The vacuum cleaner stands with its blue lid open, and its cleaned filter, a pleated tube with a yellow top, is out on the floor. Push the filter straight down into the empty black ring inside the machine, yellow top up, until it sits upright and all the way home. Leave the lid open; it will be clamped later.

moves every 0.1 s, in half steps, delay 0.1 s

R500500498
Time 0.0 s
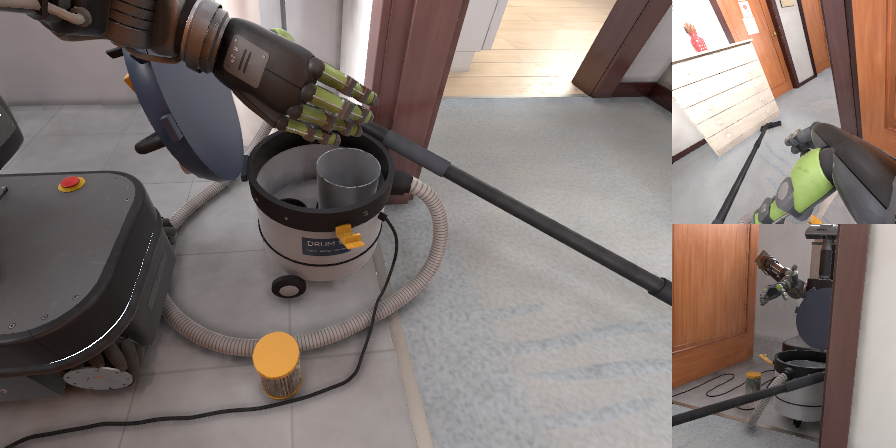C547 R502542340566550556562507422083t516498613i525600610m507602614r489602610l471598591e418501270

Rt500499500i500501500
Rt500496499i500506498m500503499r500502499
R500500500t500490497i500512494m500508496r500506497l499503498
Rt500487495i500513492m500512493r500509495l498507495
Rt500488495i500512492m500512492r500512492l498510493
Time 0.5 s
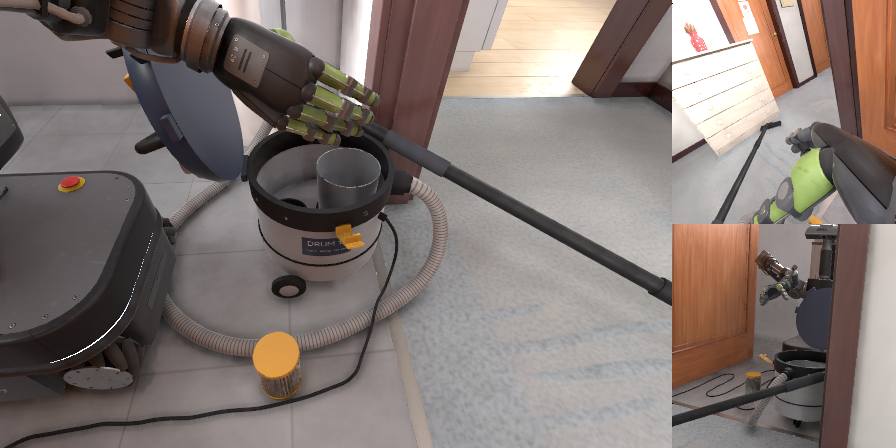C547 R502542340566550556562507422083t516494612i525605608m507605613r489604609l471598591e418501270

Rt500493496i500505495r500508494l497511491
Rr500506495
Rr500504497l499505495
R500502498m500499500r500501499l501500500
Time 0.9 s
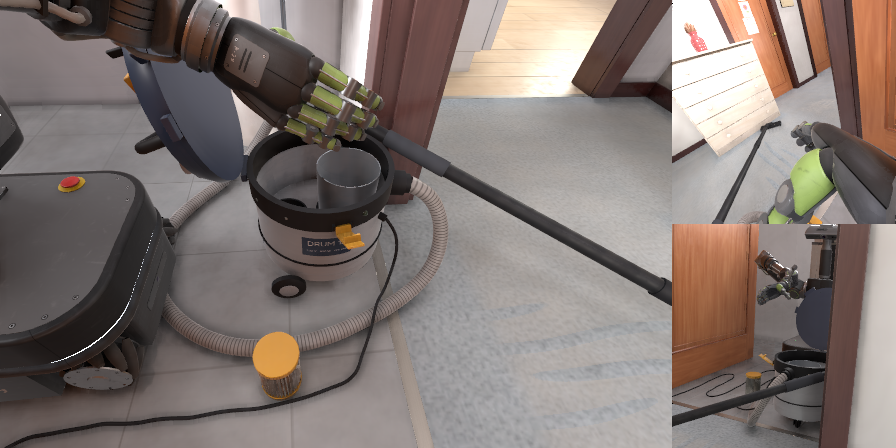C547 R502542340566550556562507422083t516484608i525615601m507616606r488614602l468607584e418501270

R496512492498494504500t500505501i500496504m500494504r500496503l501496504
R489530480492486508500m500495504
R485548469485478513500i500495504m500496503
R482564463481468519500t500504501r500498502
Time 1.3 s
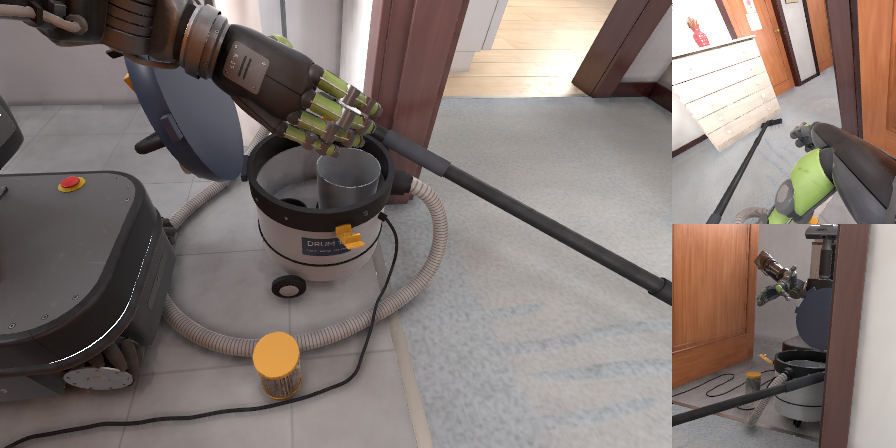C547 R502544340563551558564507423083t516485608i525614602m507614607r488614602l468607584e417503268

R480572461475462521500t500512503i500493503m500496501
R478576459471456521500t500499499i500499500m500499500
R478576459465454522500t500498499
R478574459463452520500m500502500
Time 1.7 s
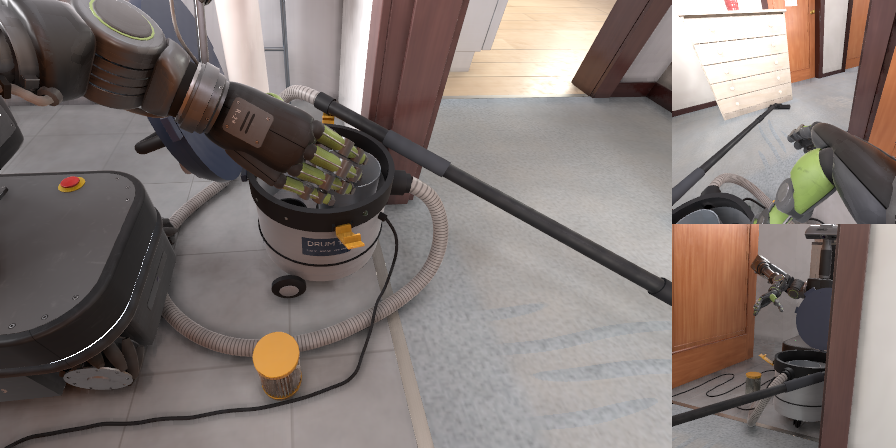C547 R497559331539570560581505442083t516494610i525607606m507610609r489611605l469606585e412508258

R478572461461452516500m500501500
R478572463461452514500e498508494
R478570465458452510500
R478570465458452508500
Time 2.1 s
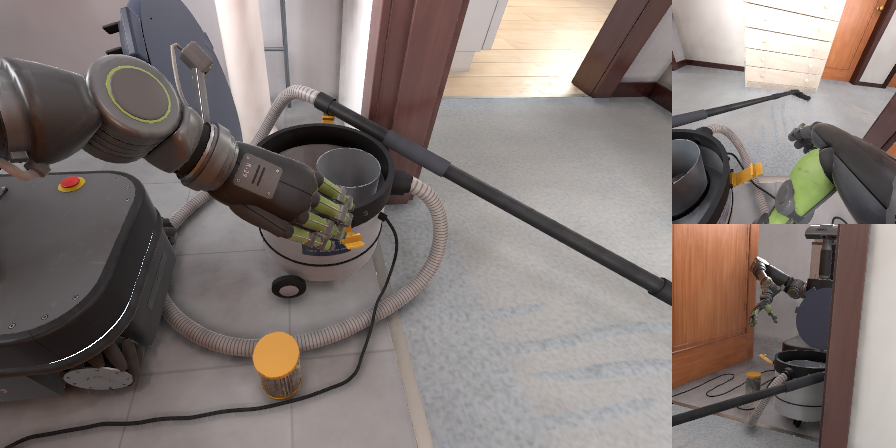C547 R492573324514585550594504466083t516489608i525609604m507611609r489611605l469606585e410510255

R478572467456452504500
R479574469458454500500
R477576469458454496500
R477578469458454492500
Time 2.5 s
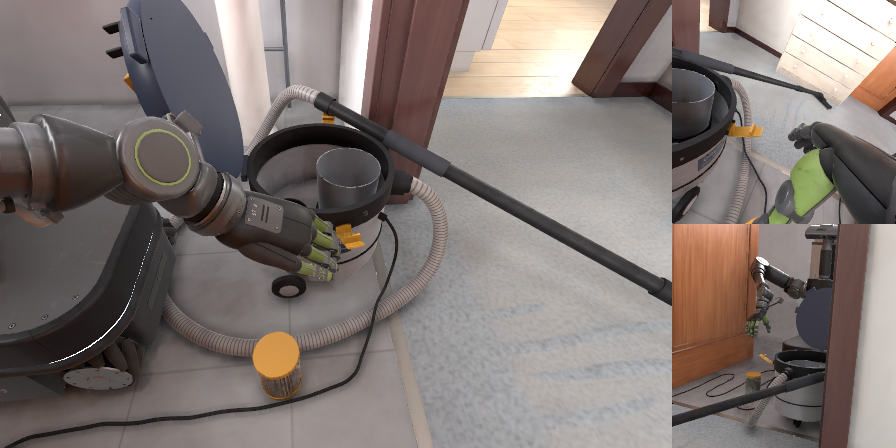C547 R487589316497598521600503502083t516489608i525609604m507611609r489611605l468606585e412510256

R477582471460454490500
R477586473461454488500e522528501
R479586479465456486500e522544493
R483584481469462483500e520552489
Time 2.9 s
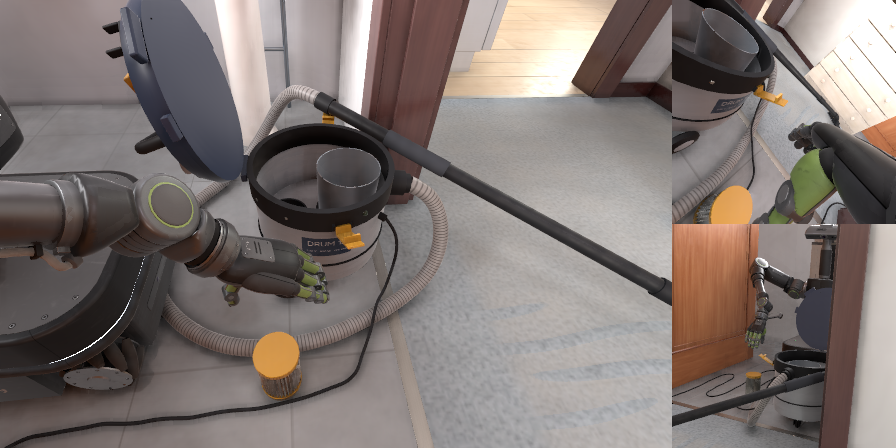C547 R483606310501600492594501533083t516489608i525609604m507611609r489611605l469606585e416513258

R487578487473468483500e520554493
R490572490479472485500e516552493
R494560494485480489500e514546497
R496548494492488494500
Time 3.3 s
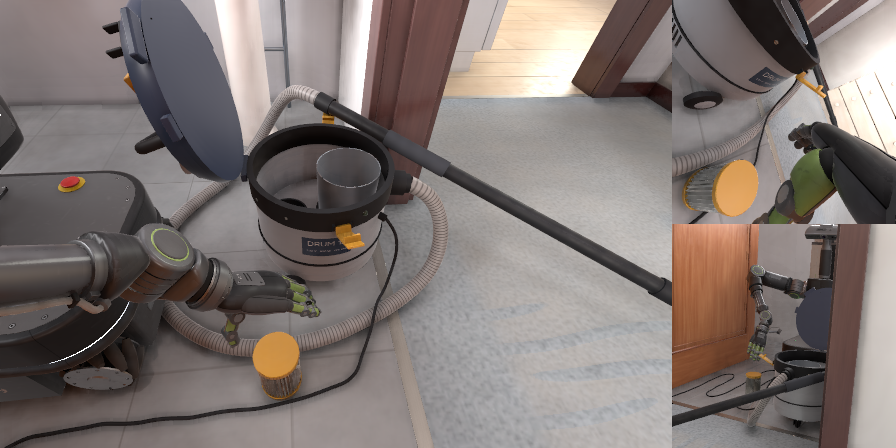C547 R480622306516595475584500555083t516489608i525609604m507611609r489611605l469606585e420524256

R498532498
hold
R500504500
hold
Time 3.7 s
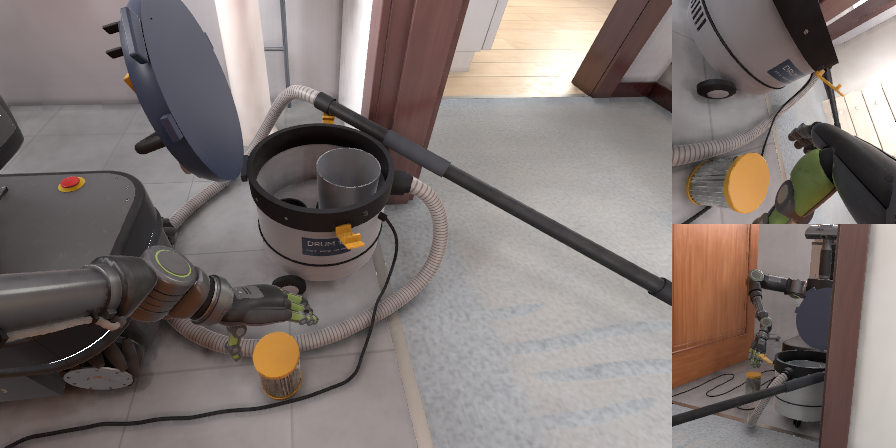C547 R480629306520594472581501559083t516489608i525609604m507611609r489611605l469606585e422529257

hold
R500528496500500498500
R500554492t500502502i500498502m500498502r500497501l501498502
R498568492t500505502i500498501m500498501
R498564494t500502501i500498501m500498501r500497502
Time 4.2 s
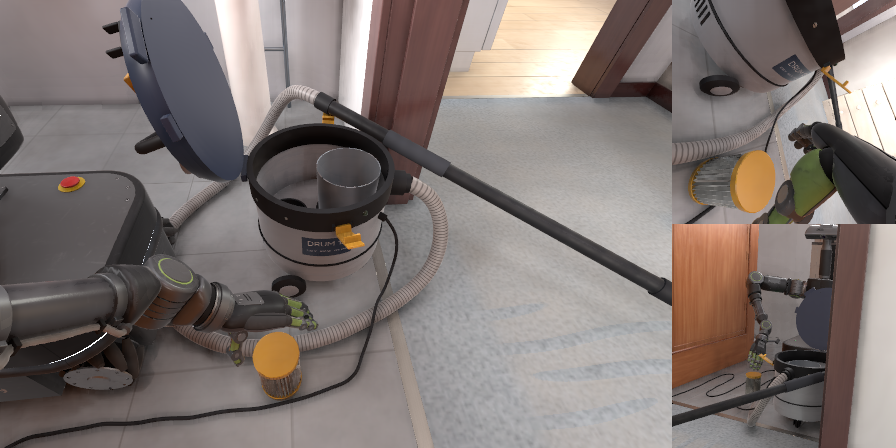C547 R480634305520594472581500559083t516489608i525609605m507611610r489611605l469605585e423532257

R498556496t500503501i500497501m500498500r500497502l501497502
R500542498502500498500t500507501i500495502m500497501
R500524500t500500501i500498501m500498501
Rt500502500m500500501
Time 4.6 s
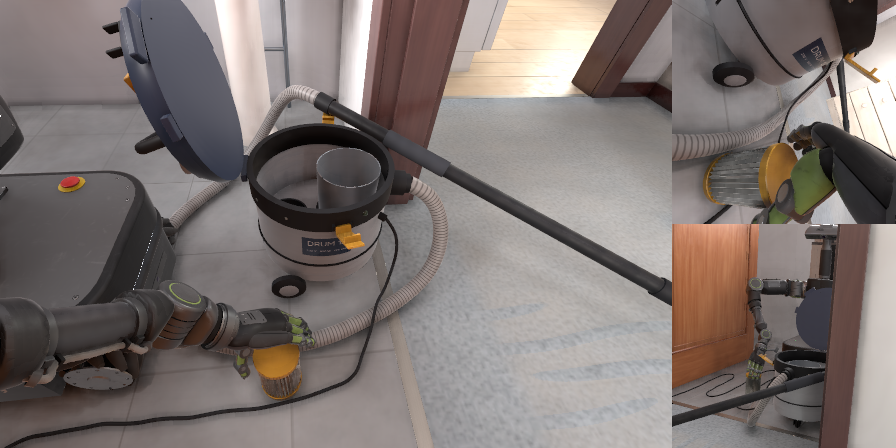C547 R480645304521594472581500559083t516494610i525605607m507608611r489607607l470602588e426540260

Rt500510501i500497501m500498500
Rt500502502i500497502m500496502r500497502l501498502
Rt500505503i500493504m500491503r500492504l501494504
Rt500504502i500492504m500490503r500488503l501491505
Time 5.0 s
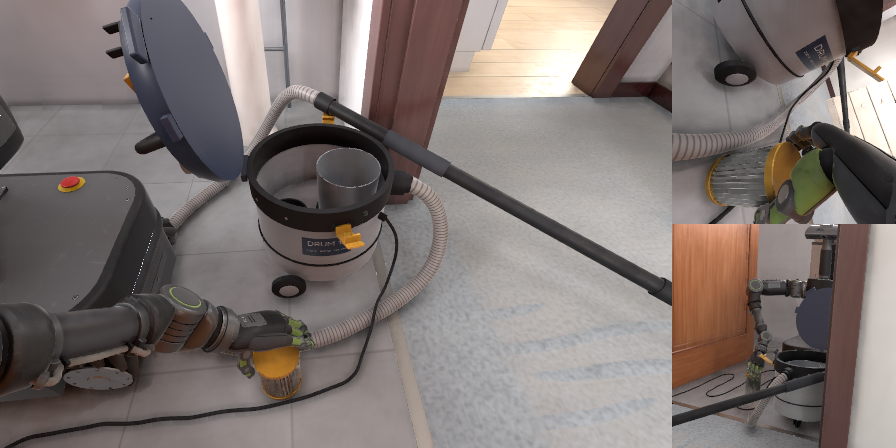C547 R480646304521594473581499559083t516500612i525602608m507605612r489606608l470601589e426541260

Rt500507500i500491503m500490501r500490502l501496503
Rt500506500i500498501m500494500r500498500l501498501
Rt500499500i500499500m500501500r500498500
Rt501509502i500497501m500500501l500497502
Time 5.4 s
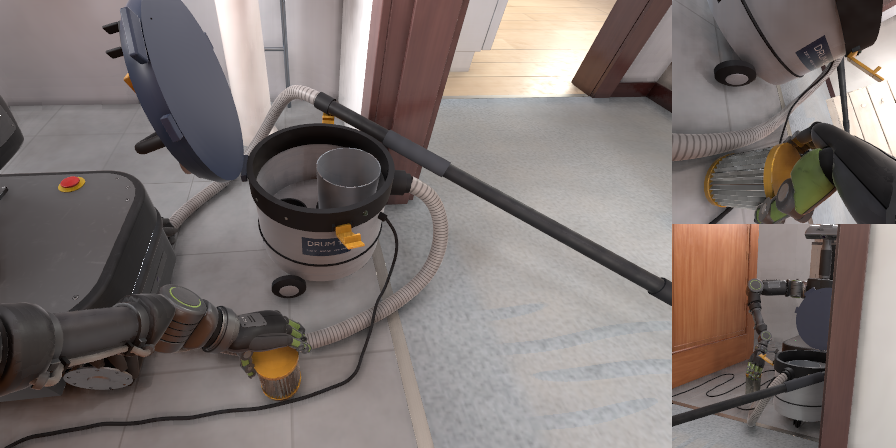C547 R480646304521594473581499559076t516502613i525595611m506594614r489595611l471594593e426541260

Rt501519501i499492502m500497501
Rt501523500
Rt502524500i499489502m500493500r500498500l500498501
Ri499488502r500496500l500497501
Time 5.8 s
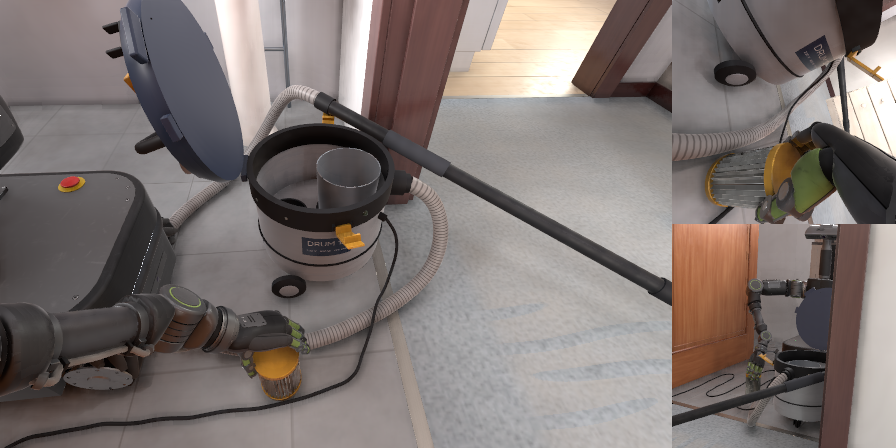C547 R479646304521594473581499559074t516504614i525594612m506594615r489593611l471591594e426541260

hold
hold
R500496500
R500484500r500497500e498484498
R500466500e498468498
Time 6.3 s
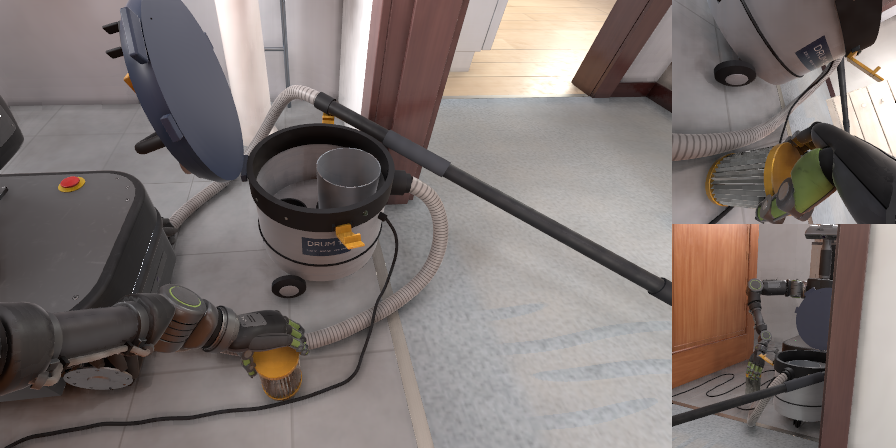C547 R479646304521594473581499559073t516504614i525593612m506593615r489590611l471588595e426541260

R500450500e498452498
R500446500e498446498
R500448500e500448500
R500458500e502454504
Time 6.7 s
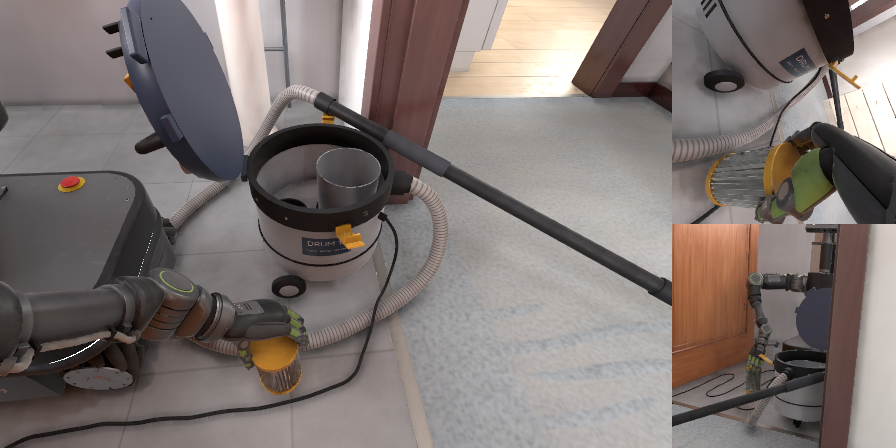C547 R480637304521594473581499559073t516504614i525593612m506593615r489589611l471588595e425532259

R500474500
hold
hold
hold
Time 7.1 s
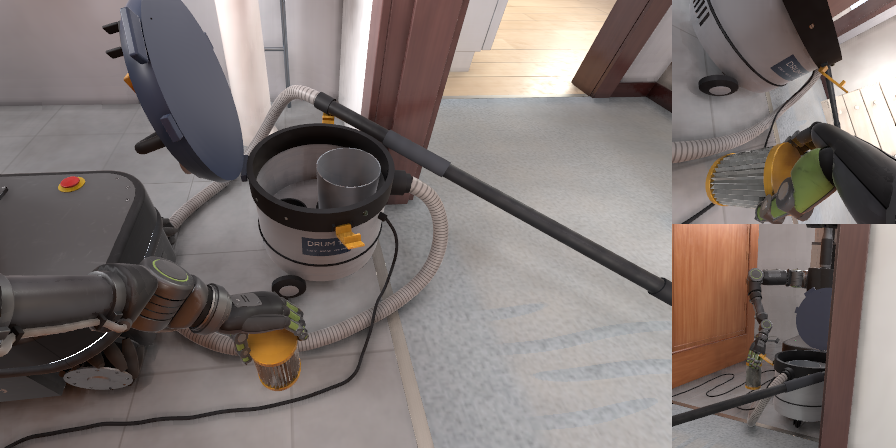C547 R479631304521594473581499559073t516504614i525593612m506593615r489589611l471588595e425526260

hold
hold
R500476504500494500500
R498452508500486500500
R499424514500478500500
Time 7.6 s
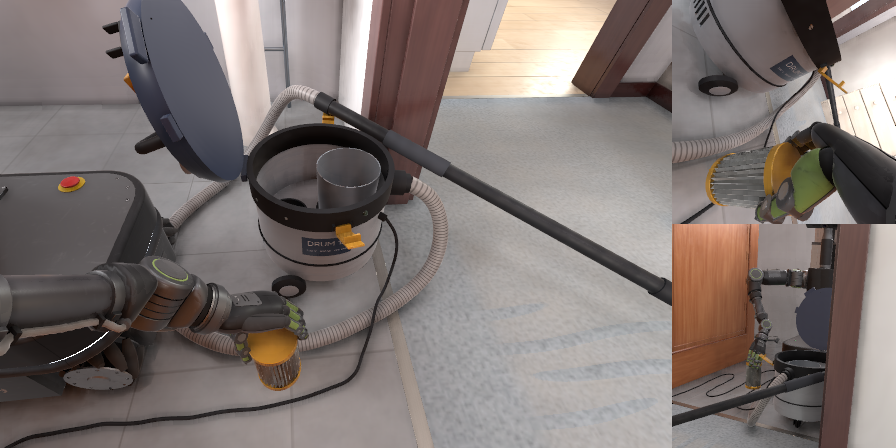C547 R480630305521594473580499560073t516504614i525593612m506593615r489589611l471588595e425525259

R499410516500472502500i499491502r500499500
R499396520500466502500
R497392522500462502500
R497390522500460500500
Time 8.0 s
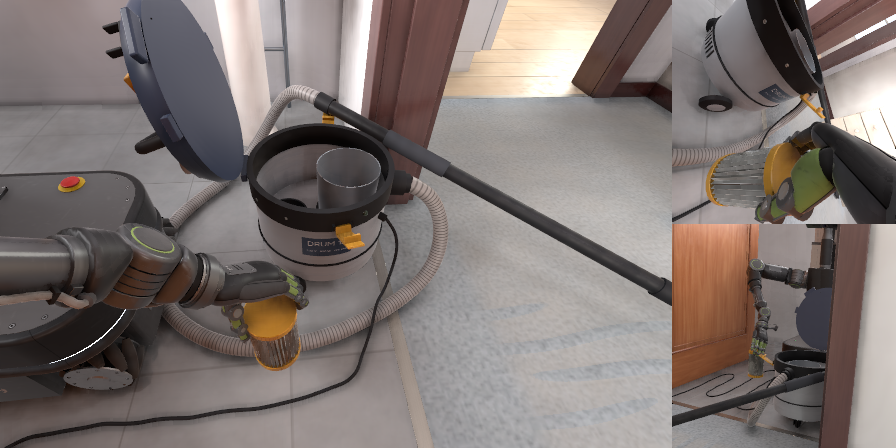C547 R479615307525594477570499572073t516504614i525594612m506593615r489589611l471588595e421511257

R499392520500460500500
R499398522500460502500
R499402526498460502500
R498410536498460502500
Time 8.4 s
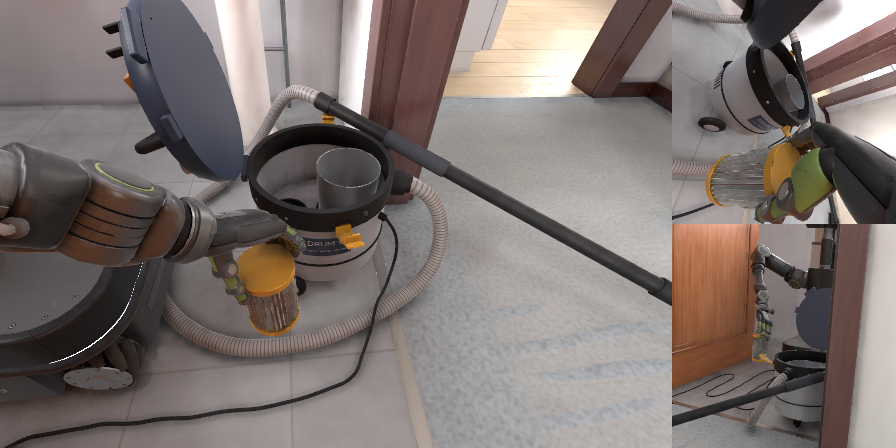C547 R479591313531594486544499590073t516504614i525594612m506593615r489589611l471588595e415492261

R498416548500460502500e486440551
R497428562500460502500
R497436572500460500500
R496452582500460500500
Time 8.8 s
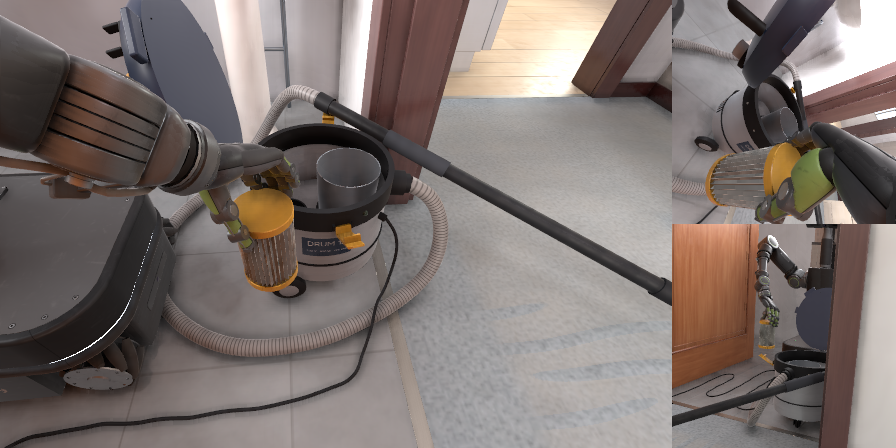C547 R479575321533594493521500598073t516504614i525594612m506593615r489589611l471588595e411480271

R496464590500460500500
R496478598500458500500
R495488602500458500500
R495496604502460500500
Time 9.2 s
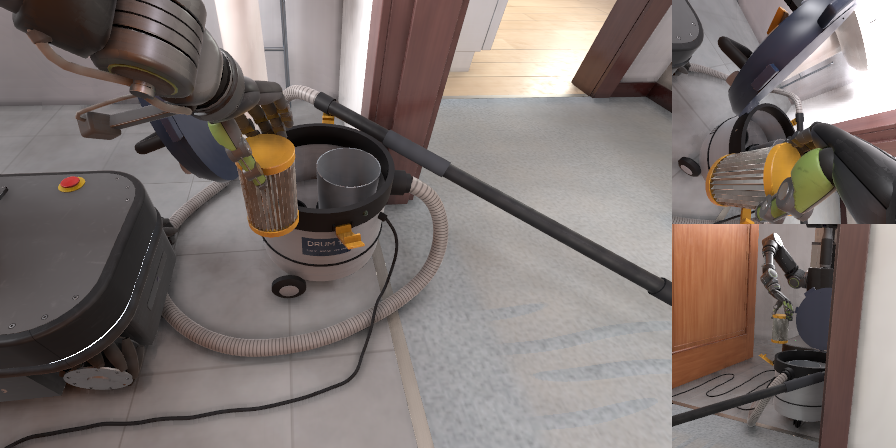C547 R478566341534594503489501599073t516504614i525594612m506593615r489589611l471588595e416478280

R495498610502462500500e547520568
R495500612502464500500e543522576
R495502614500466500500
R497518608502474500500
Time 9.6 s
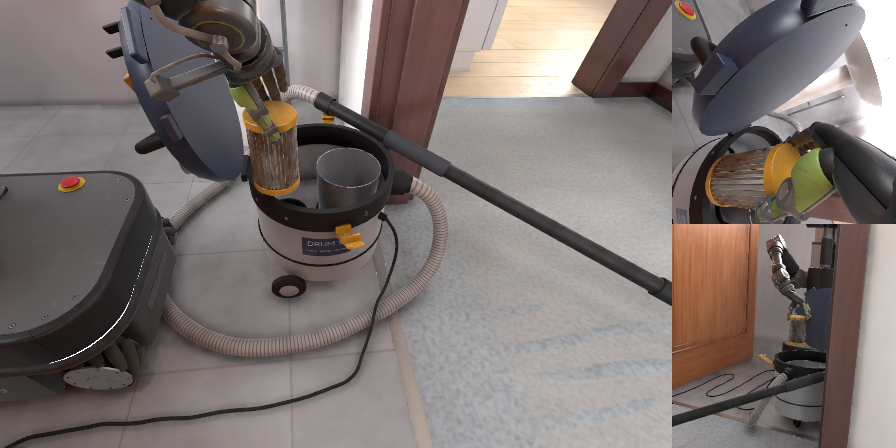C547 R477565360531594511465501594073t516504614i525594612m506593615r489589611l471588595e425482293

R496538598502482500500
R497570566
R498594536502498498500
R501606512
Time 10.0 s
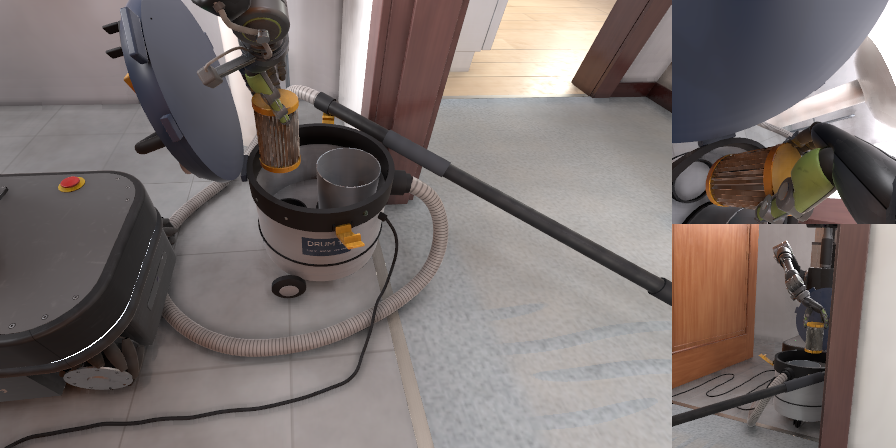C547 R475573383528595516449501586073t516504614i525594612m506593615r489589611l471588595e432491308

R500600502
R502588496
R502576496
R500558496
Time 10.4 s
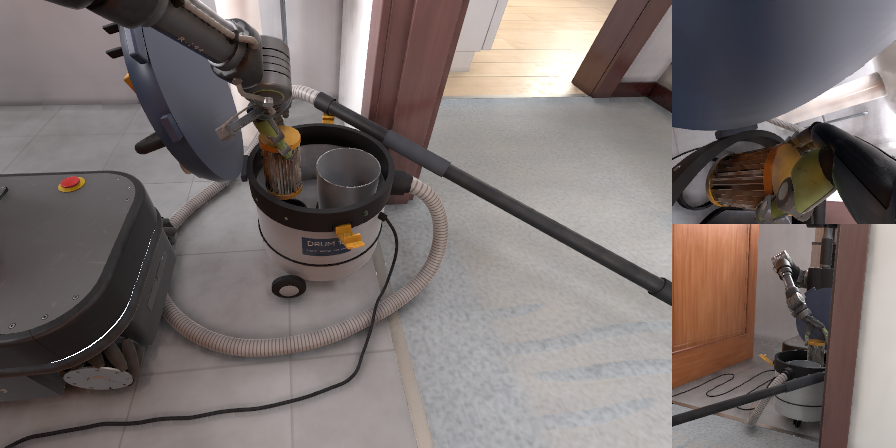C547 R475591385529594517449500586073t516504614i525594612m506593615r489589611l471588595e438503310

R498544498
R500524498
hold
hold
